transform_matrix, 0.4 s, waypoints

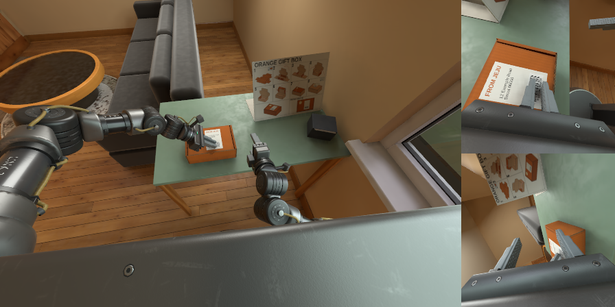R 486 -136 170, 94 6 -34, -34 -2 -94, 70. L 562 25 91, 4 -71 -70, -100 -6 -1, 13. Base. Head -6 58. Camera 117 -7 710, 53 -5 -85, -10 -99 0
right matrix: 0.061 -0.340 0.938 0.486 -0.998 -0.020 0.058 -0.136 -0.001 -0.940 -0.341 0.170; gripper: 0.070
left matrix: 0.036 -0.998 0.043 0.562 -0.699 -0.056 -0.713 0.025 0.714 -0.005 -0.700 0.091; gripper: 0.013
base: 0.000 0.000 0.000
head: -0.104 1.013

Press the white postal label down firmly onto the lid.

right matrix: 0.061 -0.341 0.938 0.487 -0.998 -0.020 0.057 -0.136 -0.001 -0.940 -0.342 0.170
left matrix: 0.039 -0.998 0.041 0.562 -0.702 -0.057 -0.710 0.035 0.711 -0.001 -0.703 0.107; gripper: 0.019
